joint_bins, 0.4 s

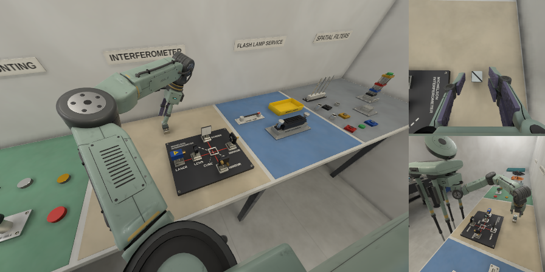R joints -26 112 96 79 -95 -110 41, 793 -36 102, 1 46 -89, 100 1 1, 48. Torso joints 613. Base. Camera 232 -29 493, 67 -25 -70, -35 -94 0

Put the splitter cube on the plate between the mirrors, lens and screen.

128 122 134 133 131 136 123 84 128 128 128 128
